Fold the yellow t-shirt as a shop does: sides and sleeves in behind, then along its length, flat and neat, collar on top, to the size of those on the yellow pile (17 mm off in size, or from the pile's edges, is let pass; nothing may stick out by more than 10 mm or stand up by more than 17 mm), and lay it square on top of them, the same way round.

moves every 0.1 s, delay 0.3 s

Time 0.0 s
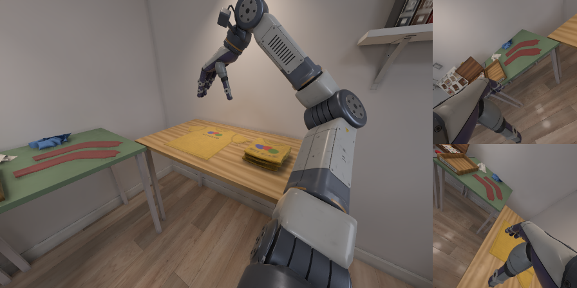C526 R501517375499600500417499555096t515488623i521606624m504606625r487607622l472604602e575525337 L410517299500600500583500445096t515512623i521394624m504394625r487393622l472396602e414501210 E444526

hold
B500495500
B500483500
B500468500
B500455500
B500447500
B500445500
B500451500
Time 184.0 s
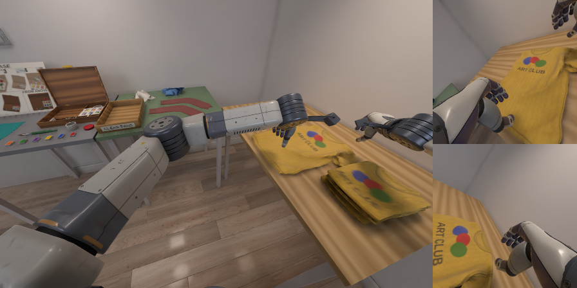C540 R644584362520589541539455580037t515521624i521572626m504573625r488573622l472576609e642553241 L571589359515599509463513408038t515480624i521427625m504427625r487426622l472424609e472559324 E509540

R513500487500503500500 L513500493500503500500 B500500513
R511500488 L512500494500503500500 B500500512
R510500488500502500500 L510500494 B500500511
R509500489500502500500 L509500494501502500500 B500500510
R509500491500502500500 L508500495e504495498 B500500508
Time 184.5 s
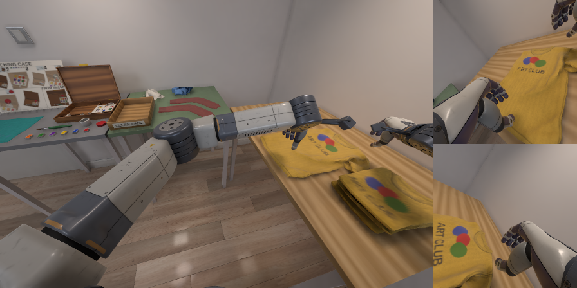C540 R652584354522589540543455578037t515521624i521572626m504573625r488573622l472576609e643554233 L578589355515599508458513410038t515480624i521427625m504427625r487426622l472424609e478559322 E509540

R507500492 L507500497500501500500e504495498 B500500507
R506500493500501500500 L507500497500501500500e505498498 B500500506
R505500494e500498495 L506500496500502500500e504501499 B500500505
R504500496500501500500 L504500497 B500500504
R502499497 L502500499 B500500503
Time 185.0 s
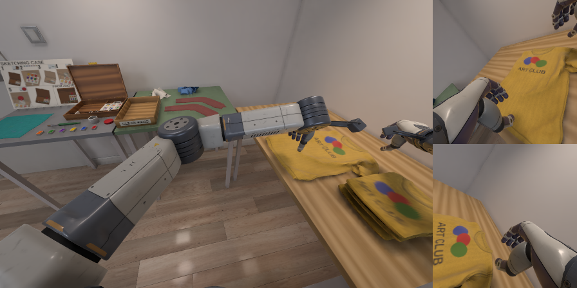C540 R656583349523589539545455577037t515521624i521572626m504573625r488573622l472576609e643554228 L583588353515599508455514412038t515480624i521427625m504427625r487426622l472424609e482557320 E509540

R501501498500501500500 L501501499 B500500502
hold
R501501500
hold
hold
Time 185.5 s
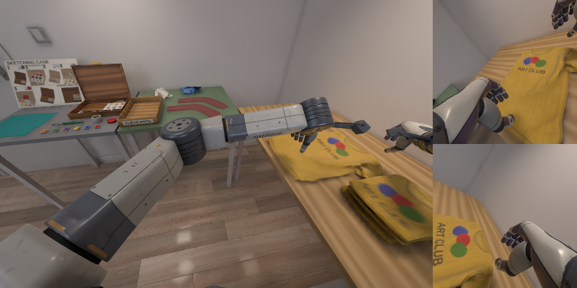C540 R658584347524589539547454576037t515521624i521572626m504573625r488573622l472576609e644554227 L585589352515599508454514412038t515480624i521427625m504427625r487426622l472424609e483557319 E509540

hold
E490498
E466493
E432487
E401481
E380477
E377477
E392479
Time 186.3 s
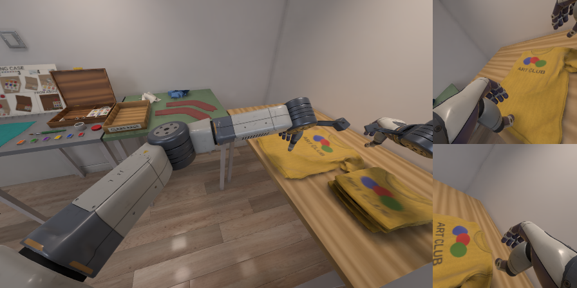C539 R643584365519589541538454581037t515521624i521572626m504573625r488573622l472576609e643555243 L569589360514599509465514407038t515480624i521427625m504427625r487426622l472424609e472558316 E502539

E421485
hold
hold
hold
hold
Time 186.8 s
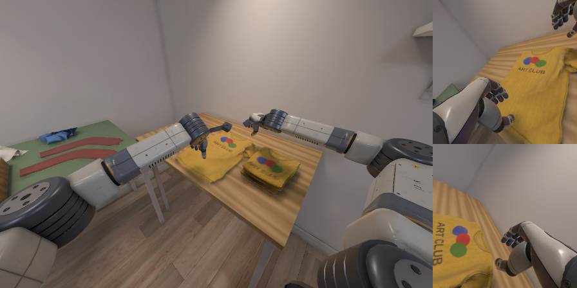C532 R541587419493589545486454588037t515521624i521572626m504573625r488573622l472576609e610557319 L483592374506599516523514404038t515480624i521427625m504427625r487426622l472424609e428560283 E468532

hold
hold
hold
R500501502499498499500 L500500499500498500500
R500501505497495499500 L500501498499496499500e501494501
R501502507496493499500 L501502498499495499500
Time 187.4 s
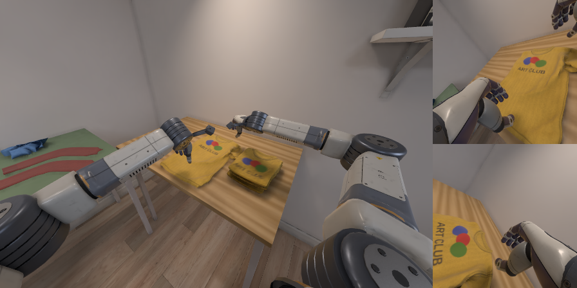C532 R528587421490589544480454587037t515521624i521572626m504573625r488573622l472576609e603557326 L473592373505599516529514405038t515480624i521427625m504427625r487426622l472424609e424561278 E464532

R501503508496492498500e498498501 L501502498499494499500e503491501
R501504508495491497500e495501504 L501503497499492499500e503490501
R500504509494490497500e492498506 L500503496499491499500
R501506510494490497500e491497507 L501505496499492499500e505492502
R501506511494489497500 L501505496499492499500e505492501
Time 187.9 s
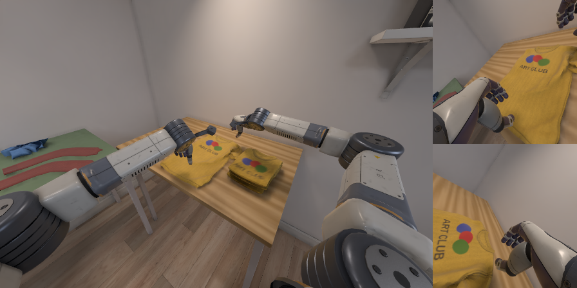C532 R529589424488592538469460586037t515521624i521572626m504573625r488573622l472576609e602557327 L473593372505599515538512408038t515480624i521427625m504427625r487426622l472424609e425559279 E464532

R501508510494489497500 L500506496498491499500
R500509510494489496500 L500507496498491499500
R500510509494489496500 L501508496499492498500
R499511508494489496500 L501509496499492499500
R500511508495489496500 L500509496498492499500
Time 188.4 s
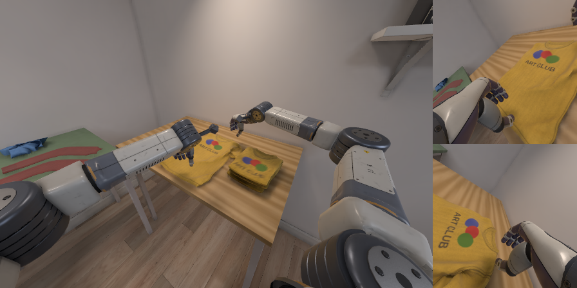C532 R529591429487596525451472583037t515521624i521572626m504573625r488573622l472576609e597555331 L474594369505599514552509415038t515480624i521427625m504427625r487426622l472424609e427554279 E464532

R500511507495489496500 L501509497498493499500
R500513506495490496500 L501510497499494499500
R498513505496491496500 L501510497499494499500
R499514505497492495500 L500510497499494499500
R500514505497493496500 L500510498499495499500
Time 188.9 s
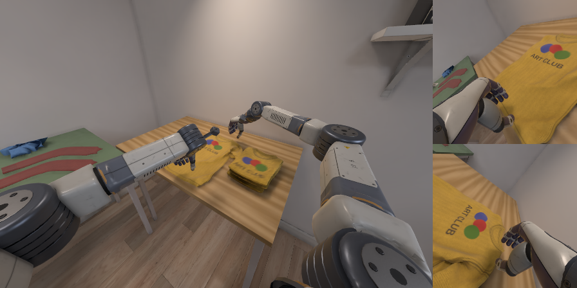C532 R529597433490599512434484573037t515521624i521572626m504573625r488573622l472576609e588556337 L474599367506599512564506423038t515480624i521427625m504427625r487426622l472424609e430556280 E464532

R500513504497494497500 L500510498499496500500
R500512503497495497500 L500509498499497500500
R499510502498496497500 L501508498500498500500
R499508501499497498500 L500506499500498500500
R500505500499498499500 L500503499
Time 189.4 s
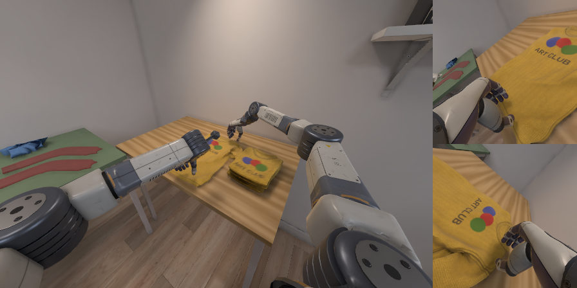C532 R529604435496600505424493564037t515521624i521572626m504573625r488573622l472576609e579558341 L474604366506599511571504429038t515480624i521427625m504427625r487426622l472424609e432559281 E464532

hold
L501500500
hold
hold
R500502500 L500502500
R500504500 L500505500
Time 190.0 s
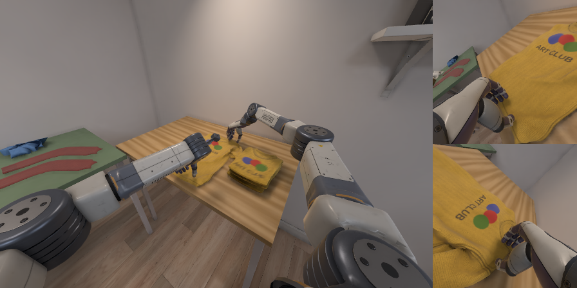C532 R529607435498600503421497561037t515521624i521572626m504573625r488573622l472576609e575559343 L475607365505599511572504431038t515480624i521427625m504427625r487426622l472424609e433561281 E464532

R500506500 L500506500
R500506500 L500506500500500499500
R499506500 L500506500
R499506500 L500506500
R499506500 L500506500
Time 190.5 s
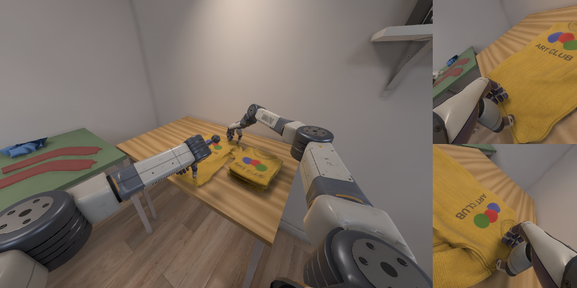C532 R529608435498600503421496561037t515521624i521572626m504573625r488573622l472576609e575559343 L475608365506599511572504431038t515480624i521427625m504427625r487426622l472424609e433561281 E464532

R500506500 L500506500
R500505499 L500506500
R500505499 L500506500
R500506500 L500506500
R499506500 L500506500
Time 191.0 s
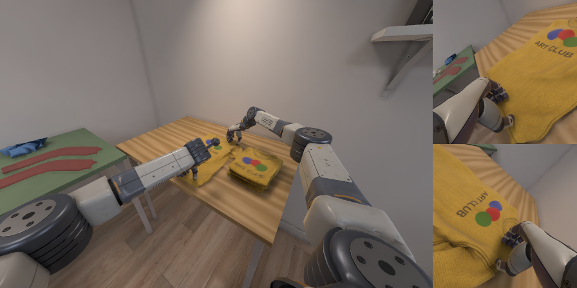C532 R528612435498600503421497561037t515521624i521572626m504573625r488573622l472576609e574561343 L475612365506599511572503431038t515480624i521427625m504427625r487426622l472424609e433563281 E464532

R500500500 L500500501
R500500501 L500500501
hold
hold
Lt500500501
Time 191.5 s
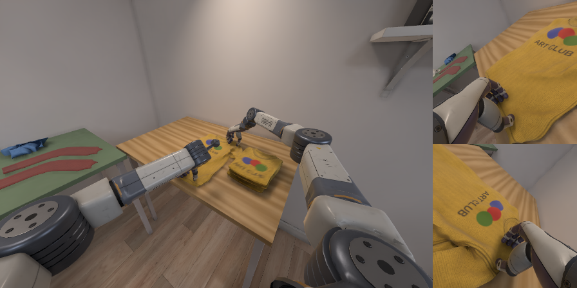C532 R528612435498600503421497561037t515521624i521572626m504573625r488573622l472576609e575561344 L475612366507599511572503431037t515479624i521427625m504427625r487426622l472424609e433564281 E464532

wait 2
R500502500 L500502500
R500503500 L500503500
hold
R500504501 L500503501
L500504501
hold
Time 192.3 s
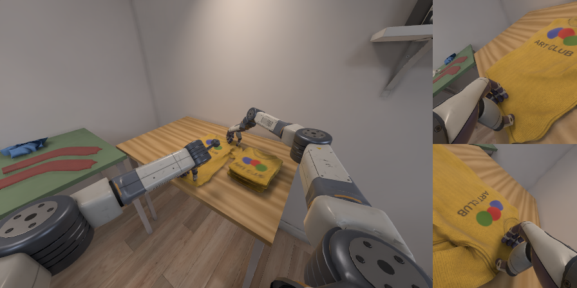C532 R528612435498600503421496561037t514521624i521572626m504573625r488573622l472576609e575561344 L475613366507599511572503431037t515479625i521427625m504427625r487426622l472424609e433564281 E464532

Rt501500501 Lt500501499
R500504501
hold
Lt499501500
Lr500505500l500505500
Rt502500500 Lt500496500i500502500m500501500
Rt501507500i500494500m500495500r500495500l500494500 Lt501490499i500505500m500503500
R500505501 Lt501484497i500508499m500505499r500502500
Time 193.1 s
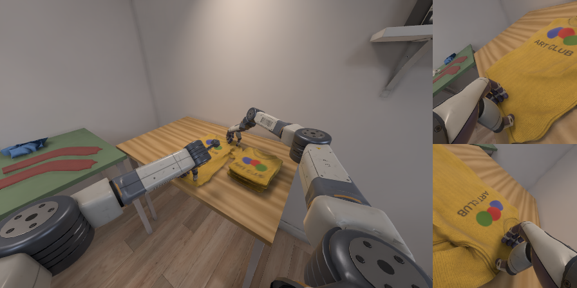C532 R528612435498600503421497561037t514521625i521572626m504573625r488573622l472576609e574562344 L475613366507599511572503431037t515479624i521427625m504427625r487427622l472425609e433565281 E464532

Ri500493500m500495500r500495500l500494500 Lt501482496i500509498m500506499r500502500l500502500
R500505501t500507499i500493499m500495500r500495500l501495500 L500503501t501486496i500508498m500506499r500504500l500504500
Rt500507499i500493499m500495500r500495500l501495500 L500503501t500491498i500507499m500506499r500505500l500505500
Ri500494500m500495500r500494500l500495500 L500504501t500495499i500505499m500505499r500505500l501505500
R500504501t500505500i500496500m500495500r500494500l500495500 Lt500496499i500504499m500504499l501504500
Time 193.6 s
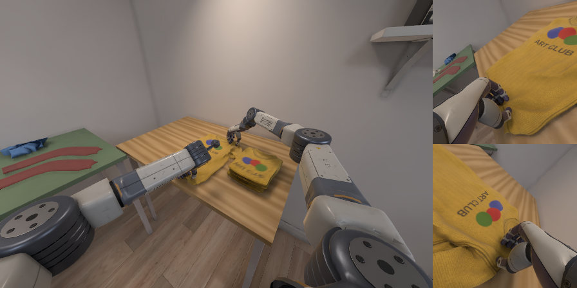C532 R528612435498600503421497561026t515525625i521566626m504568625r488568622l472569609e574562344 L475613366506599511572503431013t516462621i521436624m504432624r487433622l472430609e433565281 E464532

Ri500496500m500495500r500494500l500495500 Lt500496499i500504499m500504500r500503500l500504500
Rt501504500i500495500m500495500r500494500l500495500 Lm500504500
Rt501505500i500495500m500495500r500494500l500495500 Lt500495499i499505499r500502500l500502500
R500505501t501506500i500494500m500495500r500494500l500495500 L501504501i499506499m500504500r500503501l500502500
Rt500506500i500494500m500494500r500494500l500495500 Lt500494498
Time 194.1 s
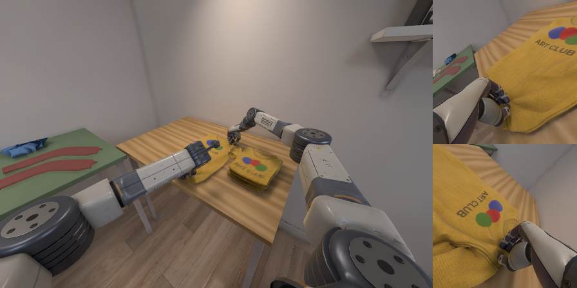C532 R528612435498600503421497561012t514532625i521558625m504560625r488559622l473561609e574562344 L474613366506599512572504431002t517457620i521441623m504438623r488439621l472438609e433565281 E464532

Rt500506500i500493499m500494500r500494500l500495500 Lt500493498i500507499m500504500r500502500l500502500
Rt500507499i500493498m500494499r500495500l500495500 Li500507498r500502500l500502500
Rt501503499m500494499l500495500 Lt501492497i500508497m500504499r500502500l500503500
Rt501510497i499494498m501497499 Lt501491497i500509497m500504499r500502500
R501505501t502518494i499490496m501496497
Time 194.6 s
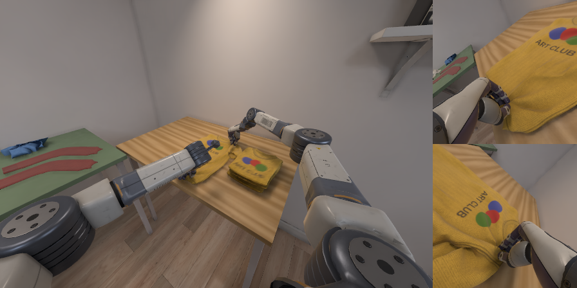C532 R528612435498600504421496561001t514536626i521551626m504552626r487549622l472553609e574562344 L474613366506599512572504431000t516456621i521441625m504441624r488443621l472440609e433565281 E464532

Rt503526491i498487495m501495497 L501503500
Rm500494497 Lt500491496m500504499r500501501l500501500
Rt503524491 L501504501t500490496i499510497r500502500
Ri501485494
Rt504524491 Lr500501500l501501500
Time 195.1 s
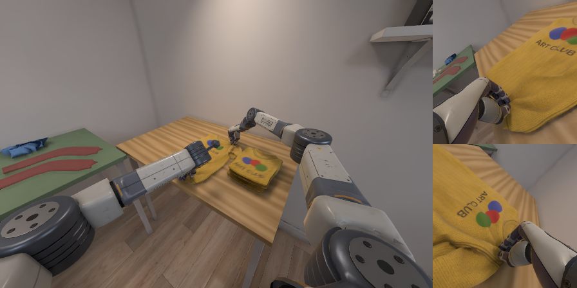C532 R528612435498600503421496561000t514538625i520551626m504551626r487547622l472549609e575562344 L475613366506599512572504431000t517456621i521441625m504443624r488445621l472443609e433565281 E464532

Lm501504499
Lr500501500l500501500
Rm501493496 Li500510496
R500505501 Lt500489496
hold
hold
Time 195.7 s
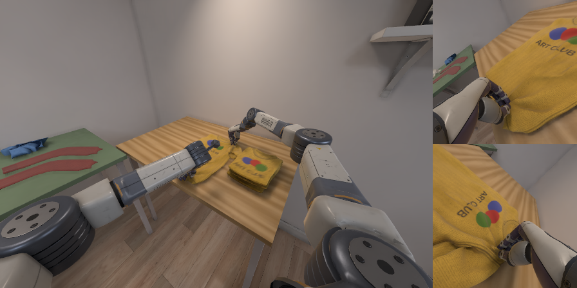C532 R528612435498600504421496561000t514539625i524550626m503551626r487547622l472549609e575562344 L475613366506599512572504431000t517456622i521442625m504444624r488447621l472445609e433565281 E464532

Rt503524491 Li499511496m500504499l500501500
Lt500489495
hold
Lr500501500
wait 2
R500502501500500500500 L501500501500500500500
R500498502501500500500 L501496501
R500492502501500501500 L501491501501500500500
R500486501 L500486500501500501500
R500483500501500501500 L499482499502500501500
R500482500502500502500 L500481499502500501500
R501482500 L500482500
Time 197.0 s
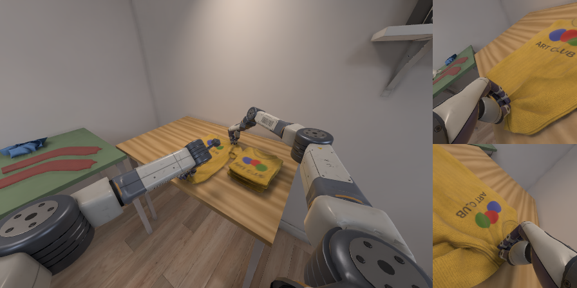C532 R528611435498600504421495561000t514540625i524550626m503551626r487547622l472549609e575561343 L475611366506599512572504431000t517456622i522442625m504445625r488448621l472446609e433564281 E464532

R501482500501500501500 L501483500501500501500
R500483501501500501500 L500483500502500501500
R500485501501500502500 L500484500
R500488500 L499487500501500501500
R501491500 L500491500e501490500
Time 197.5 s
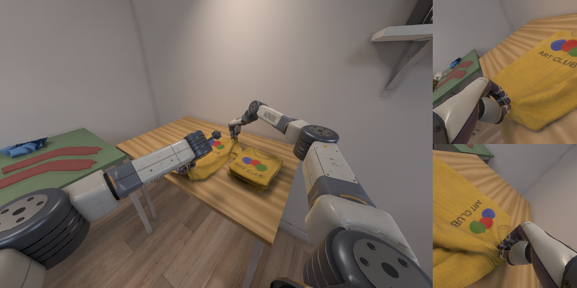C532 R528602435495600506421492561000t514540625i524550626m503551626r487547622l472549609e577558342 L475602366504599515572507431000t517456622i522442625m504445625r488448621l472446609e433559281 E464532

R500494500e501496499 L500495500e500493499
hold
L500500500
R500502500500500500500
hold
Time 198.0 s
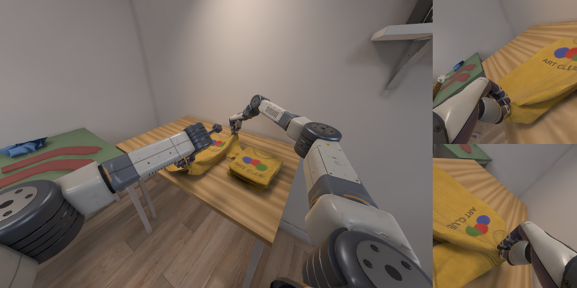C532 R529595435494600507421490561000t514540625i524550626m503551626r487547622l472549609e577556342 L474596366502599516572510431000t517456622i522442625m504445625r488448621l472446609e432555281 E464532

hold
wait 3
R500495500501500501500 L500495500501501500500
R501490500 L500490500502501500500
R501486500502500502500 L500486500503501501500
R500484500 L500484500503502501500
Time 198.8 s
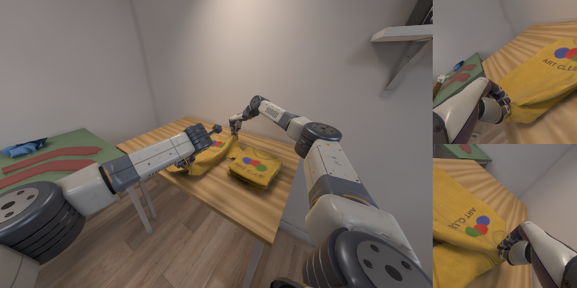C532 R528596435493599508421490561000t514540625i524550626m503551626r487547622l472549609e577556342 L475596366503599516572510431000t517456622i522442625m504445625r488448621l472446609e432556281 E464532

R501481501502500502500 L500482500503502501500e497485498
R501478501502500502500 L500480500503502500500e494479495
R502477500502501503500 L501478499504503500500e495480496
R502475500502501503500 L501476500504503501500
R502474500503500503500 L501474500504503501500
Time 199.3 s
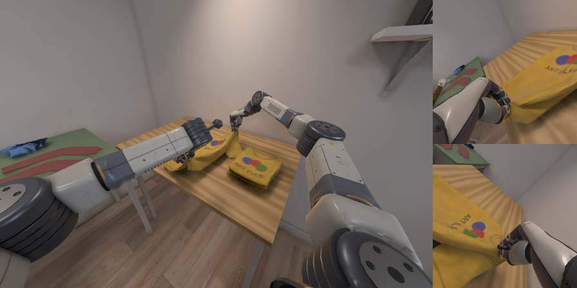C532 R529588436490599510422486561000t514540625i524550626m503551626r487547622l472549609e579555341 L475589366502598521570514430000t517456622i522442625m504445625r488448621l472446609e431551280 E464532

R501472501503500503500 L500473500504502501500
R501471501503500503500e500489499 L500471500505502501500e497478494
R501470500503500503500e500488499 L501470500505502501500e499473493
R503470500503500502500 L502470500504503502500e501477494
R503470500503500502500 L502470500504502502500e501482494
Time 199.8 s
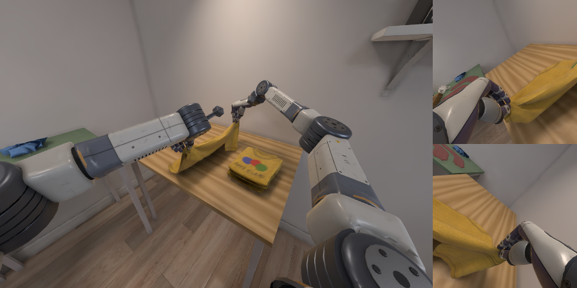C532 R529575436485598515423479560000t514540625i524550626m503551626r487547622l472549609e580551341 L475575366502596528566520428000t517456622i522442625m504445625r488448621l472446609e429543278 E464532

R503470500503501503500 L502469500504502501500e503477493
R503469500503501503500 L502468500504502501500e503475491
R504468499503500503500 L503468499504502502500e504480493
R504469499503500503500 L504469499504502502500e504484494
R504471499503501502500 L504471499504502501500e505479491
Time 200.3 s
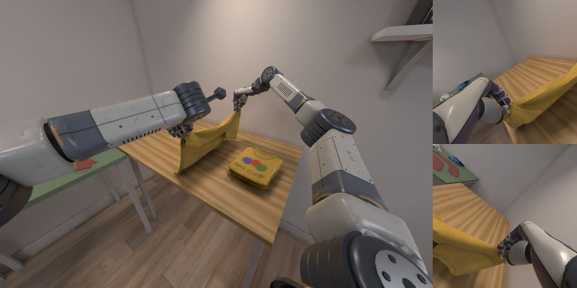C532 R530559436481596520424472559000t514540625i524550626m503551626r487547622l472549609e580546340 L476560366501593536563527427000t517456622i522442625m504445625r488448621l472446609e430531275 E464532

R505472499502501502500 L504471499504501501500e507477490
R505473499502501502500 L505471498503501501500e507482492
R505474499503501502500 L505473498503501501500
R504476499503500502500 L505476498503501502500
R504478499502500502500 L504477499503501502500
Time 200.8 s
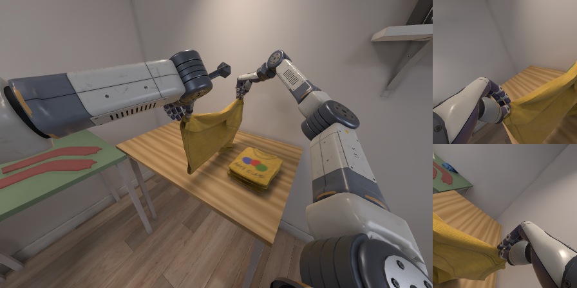C532 R532543436476594525426466558000t514540625i524550626m503551626r487547622l472549609e578540340 L477543366499591542559534427000t517456622i522442625m504445624r488448621l472446609e432519270 E464532

R504480499 L504479499502501501500e508487493
R504482499501501501500 L504482499502501501500e509484491
R503485499502501501500 L503484498e508487493
R502489499 L503487498
R502493500 L502493500501500500500
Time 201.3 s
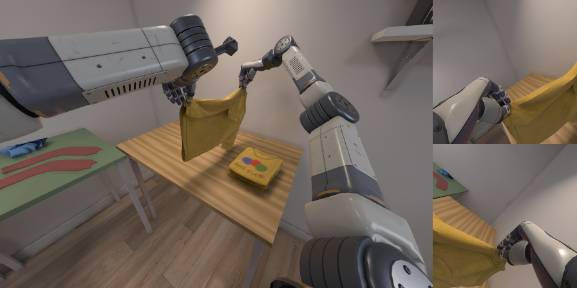C532 R535531436473592529428461558000t514540625i524550626m503551626r487547622l472549609e575534339 L480531366498589546557539428000t517456622i522442625m504445624r488448621l472446609e436513268 E464532

hold
R500500500
hold
hold
hold
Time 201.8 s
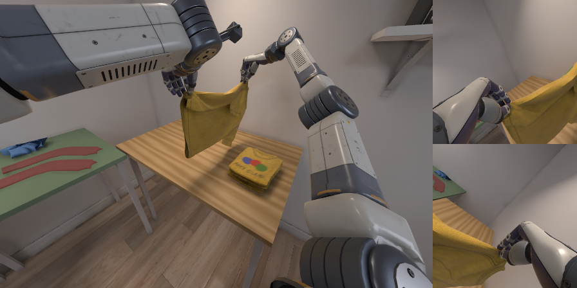C532 R536525435473591531429459557000t514540625i524550626m503551626r487547622l472549609e573532339 L481525365498588548556541428000t517456622i522442625m504445624r488448621l472446609e439510266 E464532

hold
hold
hold
R500500500
hold
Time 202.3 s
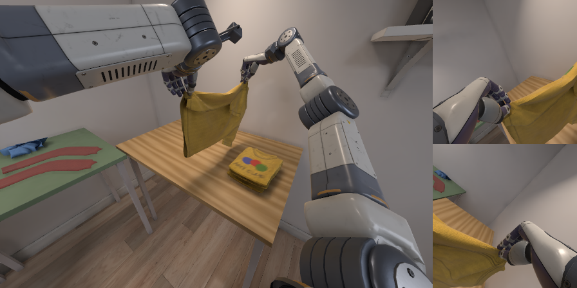C532 R536525435473591531429459557000t514540625i524550626m503551626r487547622l472549609e573532339 L481525365498588548556541428000t517456622i522442625m504445624r488448621l472446609e438510266 E464532

hold
hold
hold
hold
R501500499 L501500498
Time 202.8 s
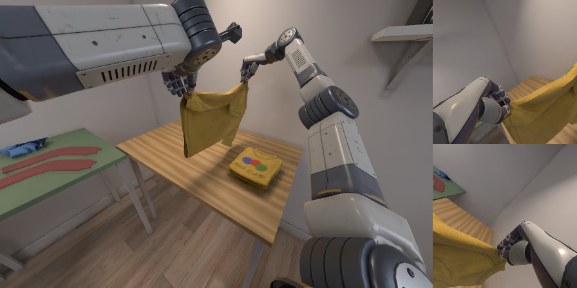C532 R536525435473591531429459557000t514540625i524550626m503551626r487547622l472549609e573532339 L481525365498588548556541428000t517456622i522442625m504445624r488448621l472446609e438510266 E464532

R503500499 L502500497
R506499498 L503499495
R507499497 L504499494
R507499497 L504500494
R506499497 L504500494499500500500
R505500497 L504500495
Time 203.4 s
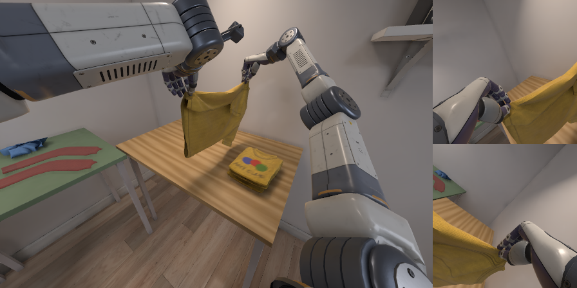C532 R537525435473591531429459558000t514540625i524550626m503551626r487547622l472549609e574532339 L482525364498588548557541428000t517456622i522442625m504445624r488448621l472446609e438509265 E464532

R504500498 L503500496
R503500499 L502500497
hold
L500500500
hold
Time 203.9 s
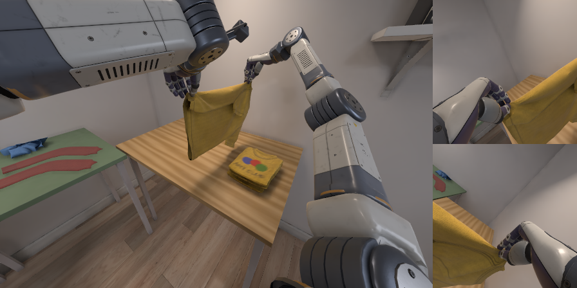C532 R540525433473591531429459557000t514540625i524550626m503551626r487547622l472549609e577533338 L484525361497588548557540428000t517456622i522442625m504445624r488448621l472446609e438509265 E464532

hold
hold
hold
hold
hold
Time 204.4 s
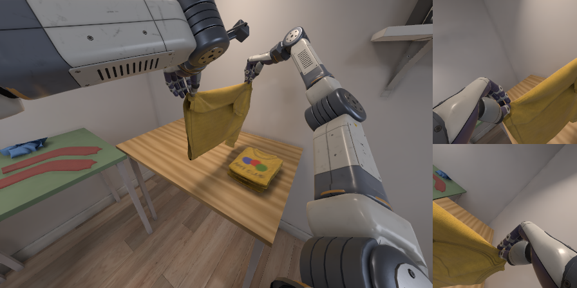C532 R540525433473591531429459557000t514540625i524550626m503551626r487547622l472549609e577533338 L484525361498588547557540428000t517456622i522442625m504445624r488448621l472446609e438508265 E464532

hold
hold
hold
hold
hold
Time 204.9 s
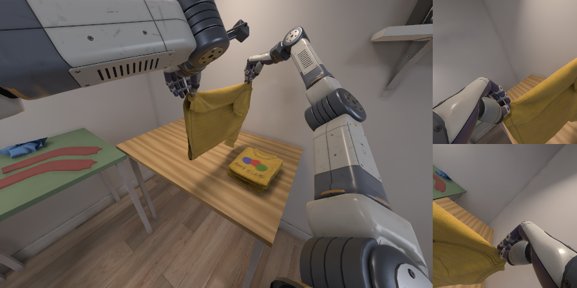C532 R540525433473591531429459557000t514540625i524550626m503551626r487547622l472549609e577533338 L484525361498588547557540428000t517456622i522442625m504445624r488448621l472446609e438509265 E464532

hold
R499503501501500501500 L499503501
R497507502 L498507502500499501500
R495511504 L496511503
R494512505 L495513503500499501500
R493512505501500501500 L493515504501499501500
R491513505 L493515505501499501500
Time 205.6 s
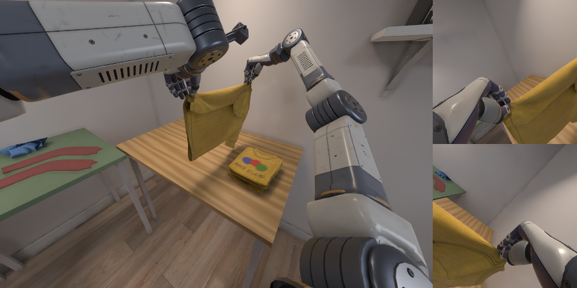C532 R540526434472591532429458557000t514540625i524550626m503551626r487547622l472549609e578534338 L483526362497588547557541428000t517456622i522442625m504445624r488448621l472446609e438509265 E464532

R490514506501500501500 L492515506500499502500e497503502
R489514508501500502500 L491516506500498502500e497503501
R488513509 L489517507501498501500e496506503
R485513510502501501500 L487517509501499501500e494508503
R483514511503501501500 L485516510501499502500e494509504
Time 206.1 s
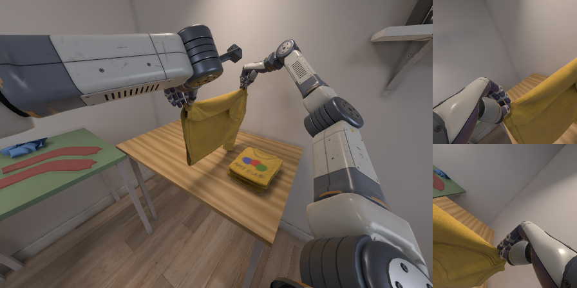C532 R535533437471590533430457557000t514540625i524550626m503551626r487547622l472549609e579539339 L480534364494588548557543430000t517456622i522442625m504445624r488448621l472446609e436512267 E464532

R484514511502501501500 L484517510501498502500e492514507
R484514510502502502500 L485517511502498502500e491519509
R484515510503502502500 L484518512502498502500e492518508
R485516511503502502500 L484518511502498502500e492519507
R485516511503501502500 L484518511502498503500e492521508
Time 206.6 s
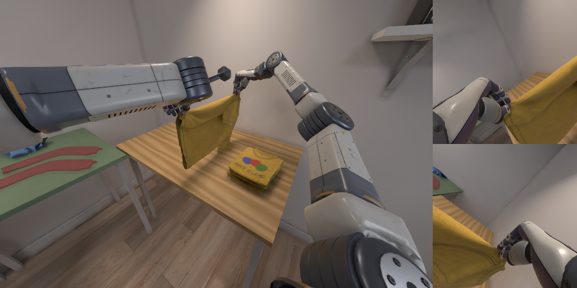C532 R528540442469588536431454556000t514540625i524550626m503551626r487547622l472549609e576542341 L473543369490586549558545432000t517456622i522442625m504445624r488448621l472446609e433516269 E464532

R484516510503501501500 L484518511501498503500e492525509
R484516510503502501500 L484517511501498503500e493523508
R485516510503502502500 L485517511502498503500e495520506
R486516510503502502500 L485517511502498503500e496519505
R486516509503502502500 L486517510502498503500e496520505
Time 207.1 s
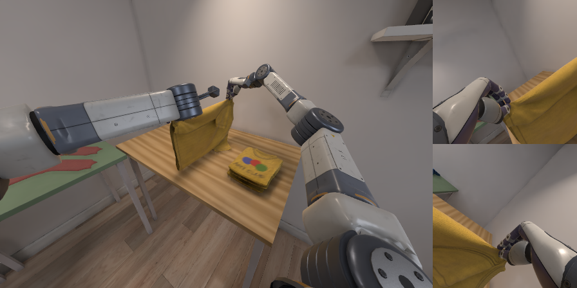C532 R519549448468585541434449556000t514540625i524550626m503551626r487547622l472549609e573547343 L464552375484584551558550436000t517456621i522442625m504445624r488448621l472446609e429528273 E464532

R485516509502502501500 L486516510502499503500e496517504
R486515509502502501500 L485516510502499503500e497514503
R487514509503502501500 L485515509502499502500e497517504
R488513508503502502500 L487515508502499502500e496519503
R488513507503502502500 L488514508502499502500e498516503
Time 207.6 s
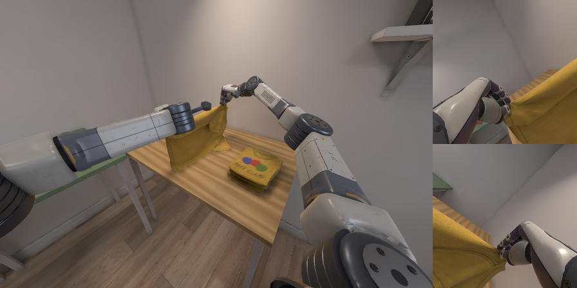C532 R511557453467583546438445555000t514540625i524550626m503551626r487547622l472549609e569551345 L456561381478582553557555439000t517456621i522442625m504445624r488448621l472446609e426538276 E464532

R490512507 L489513508502499502500e499512502
R490511506502501501500 L490512507501499502500e499514502
R491510506502501501500 L491510506501499502500e499516502
R492509505502501501500 L492510505501500502500e499514502
R494507504502501501500 L494508505502500501500
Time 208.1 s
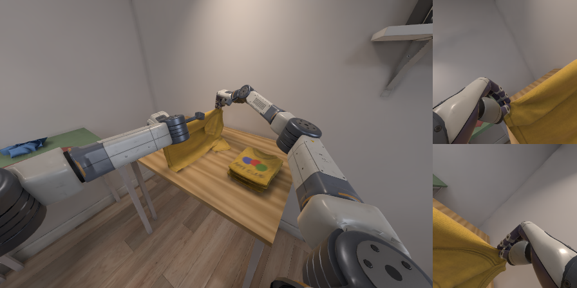C532 R505564458467580551441441555000t514540625i524550626m503551626r487547622l472549609e564555346 L449569385474579555556559442000t517455621i522442625m504445624r488448621l472446609e425546277 E464532

R496506503 L494506504
R497503502 L497503502501500501500
R499501501500501500500 L499501500500500501500
R500500500
hold
